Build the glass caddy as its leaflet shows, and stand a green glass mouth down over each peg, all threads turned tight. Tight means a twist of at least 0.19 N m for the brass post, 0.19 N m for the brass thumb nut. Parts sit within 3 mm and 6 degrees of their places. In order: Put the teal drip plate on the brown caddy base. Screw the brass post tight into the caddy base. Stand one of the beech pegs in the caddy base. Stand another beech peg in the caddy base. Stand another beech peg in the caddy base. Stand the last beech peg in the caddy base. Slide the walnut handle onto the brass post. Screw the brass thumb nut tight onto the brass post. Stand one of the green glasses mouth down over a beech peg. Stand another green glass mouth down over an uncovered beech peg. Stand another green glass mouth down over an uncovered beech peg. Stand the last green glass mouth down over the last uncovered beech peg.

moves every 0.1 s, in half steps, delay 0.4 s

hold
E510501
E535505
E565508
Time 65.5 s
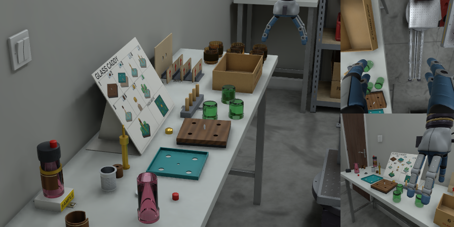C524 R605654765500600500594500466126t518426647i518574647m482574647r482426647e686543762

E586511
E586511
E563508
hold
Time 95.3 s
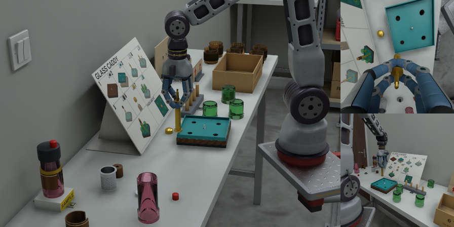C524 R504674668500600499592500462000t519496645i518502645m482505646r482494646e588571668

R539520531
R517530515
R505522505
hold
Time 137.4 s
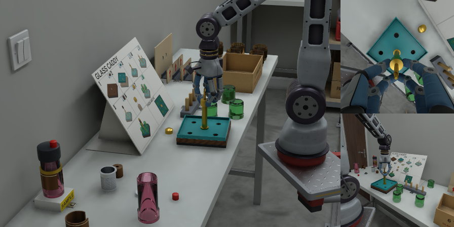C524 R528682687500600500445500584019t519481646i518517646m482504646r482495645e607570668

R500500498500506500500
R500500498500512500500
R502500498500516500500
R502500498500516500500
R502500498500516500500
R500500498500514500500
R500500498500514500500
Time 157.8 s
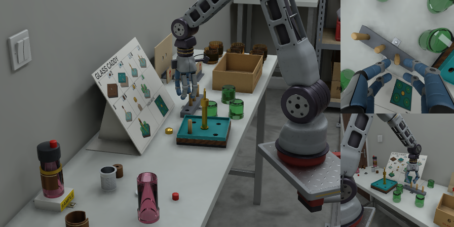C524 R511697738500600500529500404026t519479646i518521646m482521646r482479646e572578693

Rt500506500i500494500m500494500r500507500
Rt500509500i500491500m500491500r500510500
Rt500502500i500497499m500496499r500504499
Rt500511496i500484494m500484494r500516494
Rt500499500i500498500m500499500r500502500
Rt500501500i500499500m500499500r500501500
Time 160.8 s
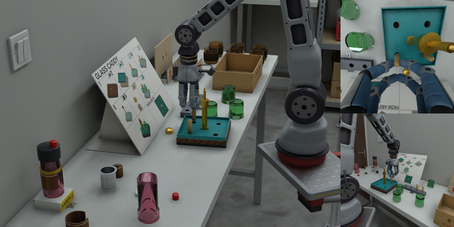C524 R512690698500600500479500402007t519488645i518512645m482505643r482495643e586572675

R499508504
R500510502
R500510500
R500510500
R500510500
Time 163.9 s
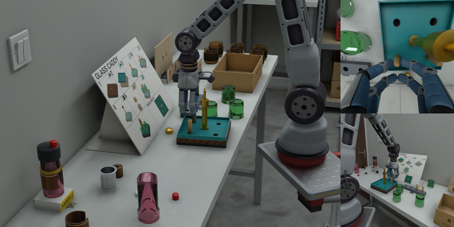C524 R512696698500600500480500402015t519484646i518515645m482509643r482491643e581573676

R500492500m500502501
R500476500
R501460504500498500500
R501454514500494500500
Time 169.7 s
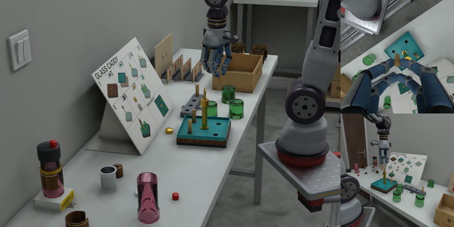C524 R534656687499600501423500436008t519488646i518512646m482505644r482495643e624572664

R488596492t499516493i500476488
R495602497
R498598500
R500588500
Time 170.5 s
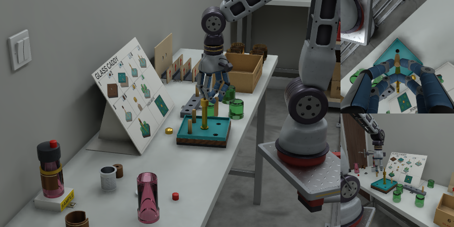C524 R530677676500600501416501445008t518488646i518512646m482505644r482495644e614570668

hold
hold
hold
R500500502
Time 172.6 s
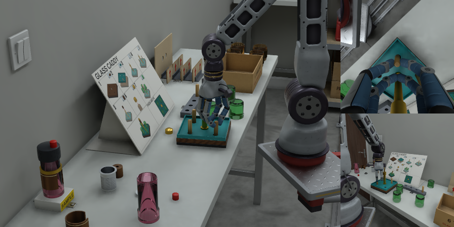C524 R531696676500600500416500445008t518488646i518512646m482505644r482495644e601570669

Ri498478490
Ri498479490
Rt501513494i498480491m500487493r500513493
Rt500506497i499491496m500494497r500506497
Rt499500500i500500501m500500501r500500501
Rt499500500i500501500m500501500r500499500
Rt500499500
Ri500500499m500500499r500499499
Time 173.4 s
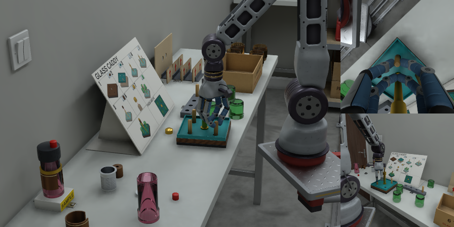C524 R531696676500600500416500445008t518488646i518512646m482506644r482495644e601570669

Rt500498500i500501500m500501500r500498500
Rt500494500i500506500m500507501r500493501
Rt500492500i500508500m500511502r500490502
Rt501495500i500505500m500511502r500490502
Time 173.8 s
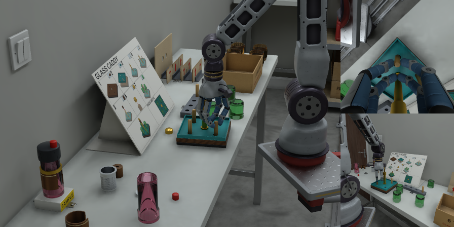C524 R531696676500600500416500445012t518486647i518514647m482507644r482493644e601570669

Rr500493501
Rr500496501
Rm500502500r500497500
R498486498
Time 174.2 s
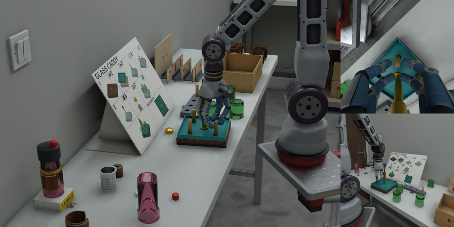C524 R531696676500600500416500445024t518479647i518520646m482515646r482485645e601570669

R498468498m500501500r500499500
R500440500
R502416500
R502400502
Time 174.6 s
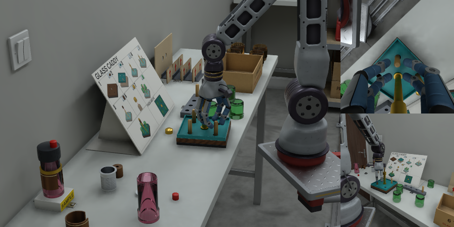C524 R531696676500600500416500445026t519479647i518521646m482520646r482480646e601570669

R500396502
R498402511
R496414521
R494444542500496500500
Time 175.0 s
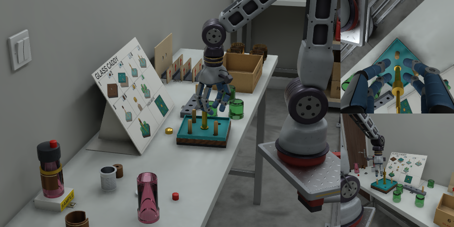C524 R531681675500600500416500445026t519479647i518521646m482520646r482479646e610570668

R490478563500488500500
R488508582500474498500
R486526595500460500500
R486534601502450500500
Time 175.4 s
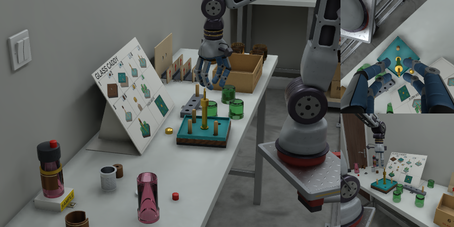C524 R530661679500600500416500445026t519479647i518521646m482520646r482479646e620571667

R486536601502442500500
R486538601502436500500
R486536603502434502500
R484536603502432502500
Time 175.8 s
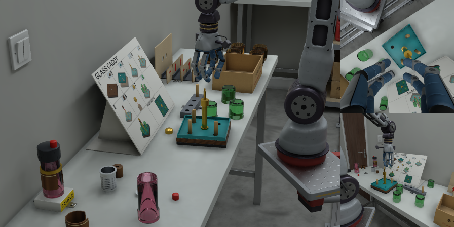C524 R528664697500600499431499428026t519479647i518521646m482520646r482479646e614570666

R484536603502430502500
R486538603502432500500
R486538601502434500500
R484536601502438502500
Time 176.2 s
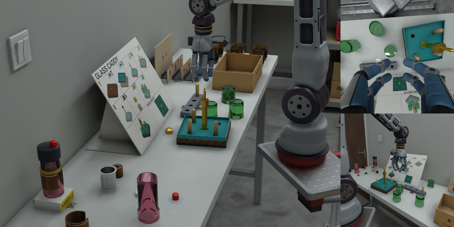C524 R525671719500600499471499404026t519479647i518521646m482520646r482479646e600570671

R485536599502442502500
R487534588502452500500
R490534573502464500500
R494534550502476502500
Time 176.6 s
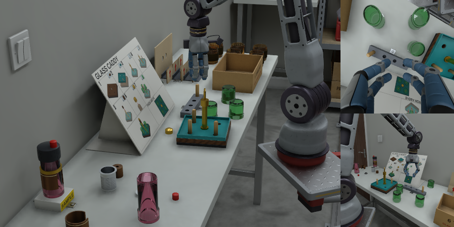C524 R522679741500600499520499402026t519479647i518521646m482520646r482479646e587573684

R496536523502488502500
R497526507502496500500
R498512502
R500502500
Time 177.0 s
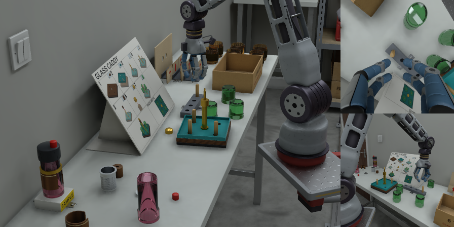C524 R520686758500600499550499413026t519479647i518521646m482520646r482479646e577577697

hold
hold
R500510500
R500524500
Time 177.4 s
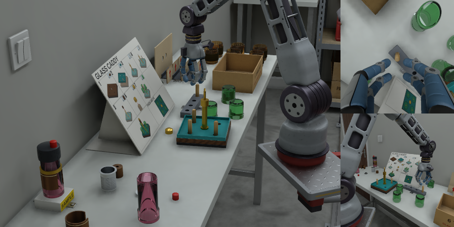C524 R519691760500600500553500415026t519479647i518521646m482520646r482479646e575579700

R500532500
R500532500
R500522500
hold
hold
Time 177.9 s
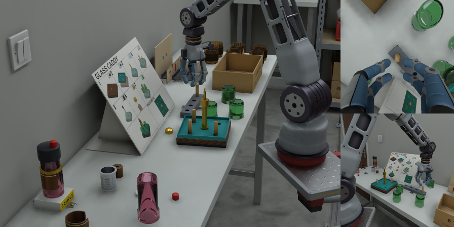C524 R519693760500600500553500415026t519479647i518521646m482520646r482479646e574580701

Rt500501500
Rt500504500i500496500m500496500r500504500
Rt500508500i500493500m500493500r500507500
Rt500505500i500490500m500490500r500510500
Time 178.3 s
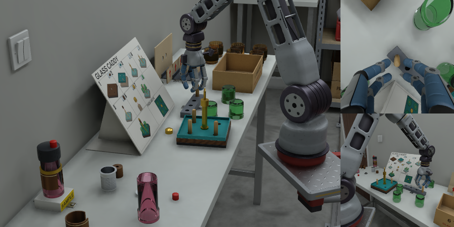C524 R519698760500600500553500415026t519479647i518521646m482520646r482479646e572581703

Rt500505500i500495500m500495500r500505500
Rt500505500i500495500m500495500r500505500
Rt500508497i500490496m500491496r500509496
Rt500516492i500476488m500478489r500522489
Rt500521488i500468481m500473483r500527483
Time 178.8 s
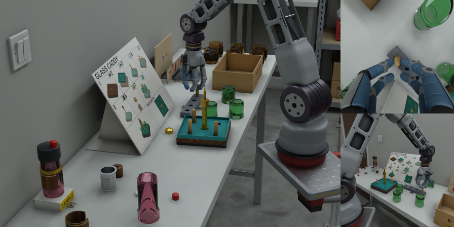C524 R519698760500600500553500415012t519485647i518514647m482513647r482486647e573581703

R500488500t500517491i500473485m500481489r500519489
R500470500t500517492i500472486m500481490r500519490
R505456487
R514452469
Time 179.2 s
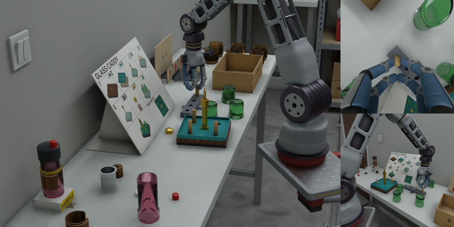C524 R519698760500600500553500415008t519488646i518512646m482505644r482494644e573581703

R525454444i500474486
R534460426500498500500i500475487m500482490r500518491
R536466413t500516492m500483491r500517491
R537472411i500476488r500516492
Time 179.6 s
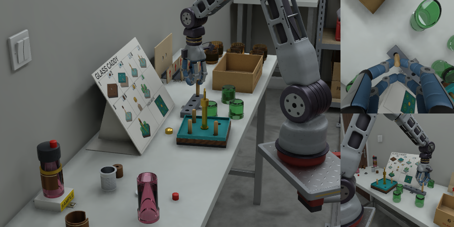C524 R520691758500600500553500415008t519488646i518512646m482505644r482495643e575579700

R532478408t500516493m500484492
R528482407i500477489
R523486403498498498500t499515493r500515492
R519488402i500478489m500485492
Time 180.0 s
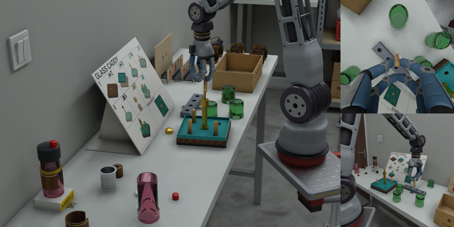C524 R527683742500600501553501415008t519488646i518512646m482505644r482495644e586573687

R511492402498498500500r500514493
R505498401
R501506404
R500514408
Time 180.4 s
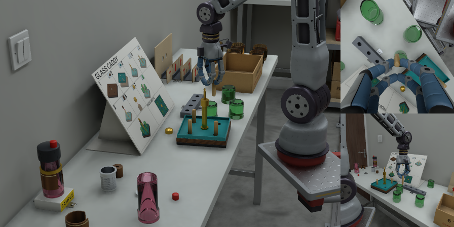C524 R533679722500600501554501416008t518488646i518512646m482505644r482495644e598570673

R499526425t501514494i500479490m500486493
R499538445
R500544469
R500544488
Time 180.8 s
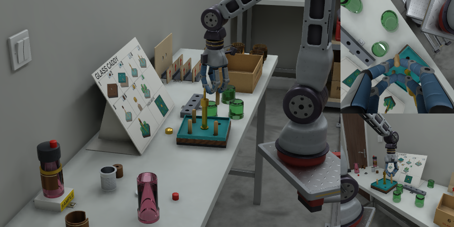C524 R534679701500600501554501416008t518488646i518512646m482505644r482494644e609570667

R500530498r500513493
R500512500
hold
hold
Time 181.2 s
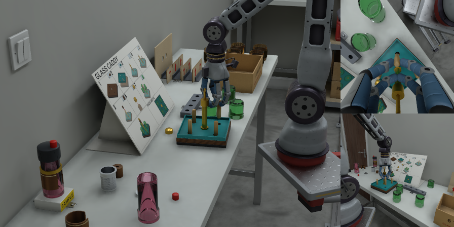C524 R534687690500600500554500416008t519488646i518512646m482505644r482494644e609570667

hold
R500502500
R498506498
R498510498
R500510500
R500510500
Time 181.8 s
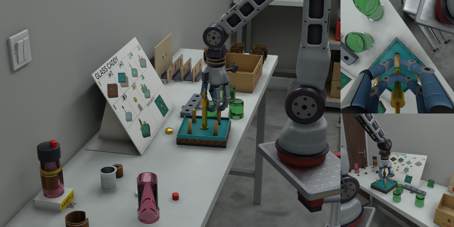C524 R534690690500600500554500416008t519488646i518512646m482505644r482494644e606570668

R500510500
R500510500
R500510500
R500510500
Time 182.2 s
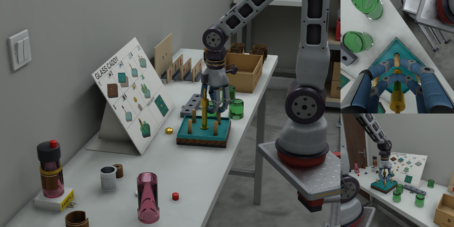C524 R533692690500600500554500416008t519488646i518512646m482505644r482494644e605570669

R502510500
R502510502
R500510502
hold
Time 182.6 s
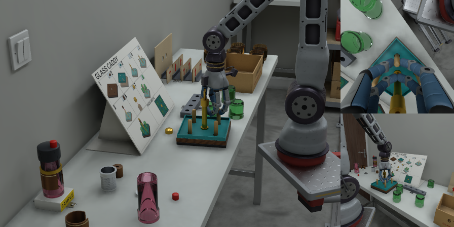C524 R533694690500600500554500416008t519488646i518512646m482505644r482494644e603570669

R500502500
R500500500
hold
hold
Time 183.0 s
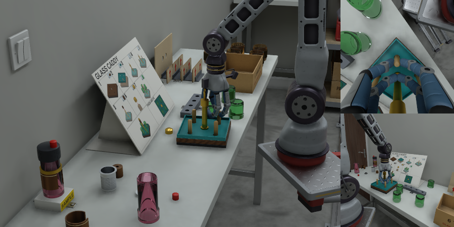C524 R534696690500600500554500416008t519488646i518512646m482505644r482494644e601570670

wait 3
Rt500507497i500489496m500493497r500507497
Rt500501500i500499500m500499500r500501500
Rt500499500i500501500m500501500r500499500
hold
Rt500499499i500500499m500501499r500499499
Ri500501500
Rt500495500i500505500m500505500r500495500
Rt500491500i500509500m500512502r500489502
Rt500489500i500511500m500516502r500485502
Rt499491500i500510500m500515502r500485502
Rm500510501r500489501
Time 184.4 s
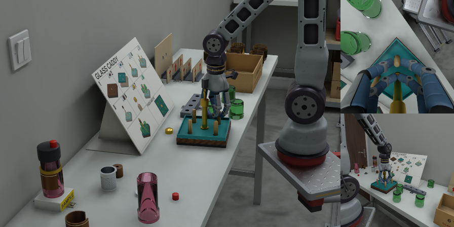C524 R534696690500600500554500416013t519485646i518514646m482507644r482492644e602570670

Rm500506501
hold
hold
R500492500m500501500
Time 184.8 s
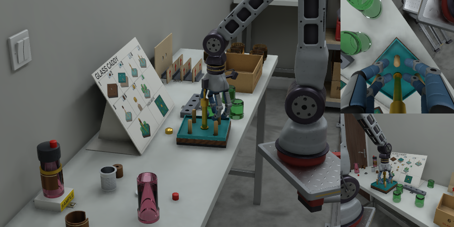C524 R534696690500600500554500416034t519474646i518525647m482522646r482478646e602570670

R500476500
R500452500500498500500
R500428500
R500410498500496500500
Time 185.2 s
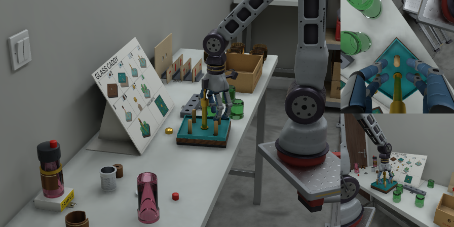C524 R534696690500600500554500416040t518472646i518528647m482527647r482473646e602570670

R500402498
R492406491500496500500
R478418480500496498500
R458440466500496498500
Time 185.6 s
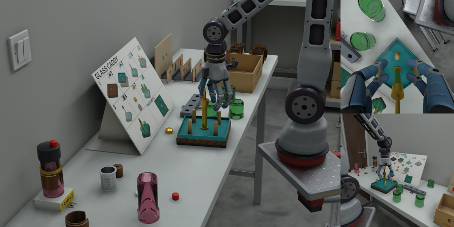C524 R534684690499600500555500417040t518472646i518528647m482528647r482472646e609570667

R441466449500494500500
R430488439500494500500
R425506433498494500500
R423518432498494500500
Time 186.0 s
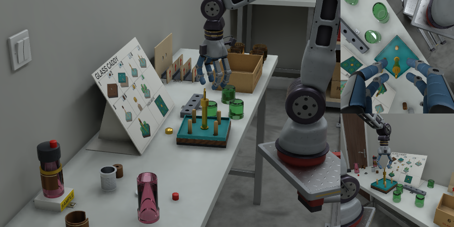C524 R530665687500600500558500418040t518472646i518528647m482528647r482472646e618571665

R423524432498494500500
R423528434498494500500
R423528434
R423528434500494502500
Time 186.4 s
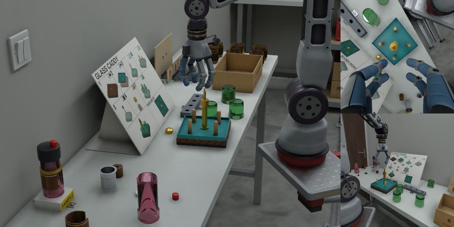C524 R515663674500600500561500421040t518472646i518528647m482528647r482472646e607570669

R425528433500494502500
R425528433498494500500
R425528433498494500500
R425528433498494502500
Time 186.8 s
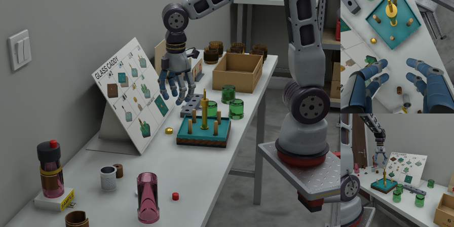C524 R499669660500600500564500423040t518472646i518528647m482528647r482472646e589571668

R425528433498494502500
R426532435500494500500
R426536435500496500500
R428542437498496502500
